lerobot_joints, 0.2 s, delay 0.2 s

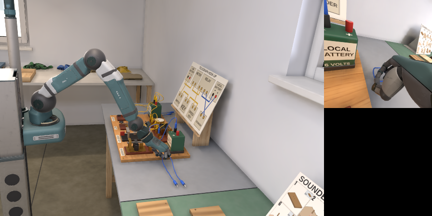R joints 29 42 109 -14 30, 599 -265 26, 29 19 -94, 61 -79 3, 0, tips 18 39 107, 20 51 108, 7 44 66. Torso joints 649. Base. Camera 38 -1443 755, 39 86 -33, 92 -39 7
{"j1.pos": 29.0, "j2.pos": 42.3, "j3.pos": 109.3, "j4.pos": -14.4, "j5.pos": 30.1, "grip.pos": 0, "thumb_x.pos": 17.9, "thumb_y.pos": 38.7, "thumb_z.pos": 107.2, "index_x.pos": 19.7, "index_y.pos": 51.3, "index_z.pos": 108.2, "middle_x.pos": 6.7, "middle_y.pos": 43.8, "middle_z.pos": 66.5, "t1.pos": 649.0, "forward.pos": 0.0, "left.pos": 0.0, "turn_left.pos": 0.0}

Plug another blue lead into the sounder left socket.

{"j1.pos": 28.4, "j2.pos": 43.9, "j3.pos": 109.5, "j4.pos": -16.1, "j5.pos": 30.2, "grip.pos": 0, "thumb_x.pos": 17.7, "thumb_y.pos": 42.7, "thumb_z.pos": 105.2, "index_x.pos": 20.1, "index_y.pos": 48.2, "index_z.pos": 106.2, "middle_x.pos": 6.8, "middle_y.pos": 43.8, "middle_z.pos": 66.6, "t1.pos": 649.0, "forward.pos": -0.1, "left.pos": 0.0, "turn_left.pos": 0.0}
